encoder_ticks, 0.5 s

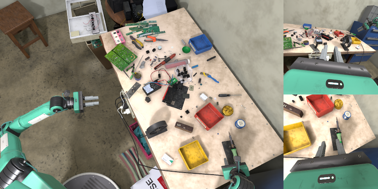R joints 55 58 -30 79 -105 74 -44, 735 -517 882, 61 23 -76, 66 -68 32, 36. L joints 14 54 -7 128 -105 35 -8, 569 239 928, 72 -68 -13, -69 -72 0, 22. Torso joints 455. Base. Camera 324 -243 1997, 36 25 -90, 59 -81 1
2675,2706,1705,2944,852,2886,1553,36,2207,2668,1972,3502,857,2451,1955,22,455,0,0,2048

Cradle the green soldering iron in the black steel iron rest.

2670,2767,1727,3090,880,2937,1661,36,2208,2667,1971,3501,856,2452,1955,22,455,0,0,2048
